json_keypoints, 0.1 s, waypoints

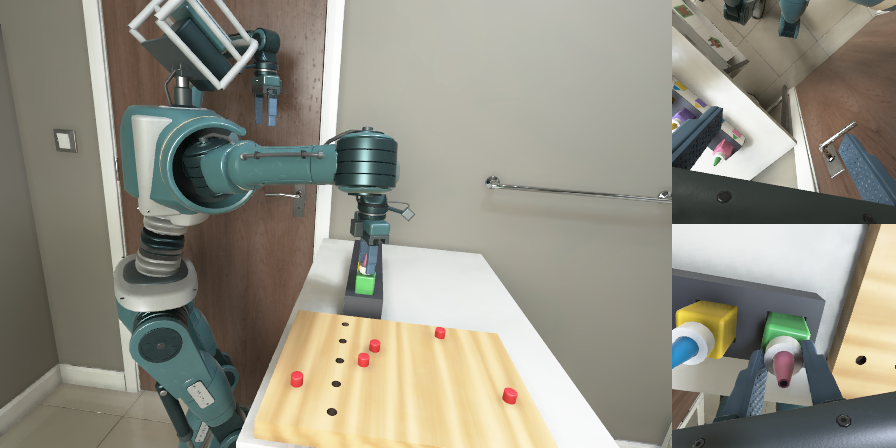R 390 -260 125, 0 0 -100, -20 -98 0, 33. L 266 147 427, 0 0 -100, 0 100 0, 110. Base. Camera -86 -946 479, 47 83 -29, 88 -47 7
{"right": {"points": [390.3, -259.6, 244.7, 395.5, -233.8, 124.7, 385.0, -285.5, 124.7]}, "left": {"points": [265.8, 147.0, 547.2, 265.7, 211.6, 427.0, 265.8, 81.6, 427.4]}, "base": [0.0, 0.0, 0.000]}

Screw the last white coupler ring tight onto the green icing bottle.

{"right": {"points": [390.6, -259.7, 244.8, 397.2, -228.6, 124.8, 383.8, -291.0, 124.9]}, "left": {"points": [265.6, 147.2, 547.2, 265.6, 212.2, 427.2, 265.6, 82.2, 427.2]}, "base": [-0.1, 0.1, 0.000]}
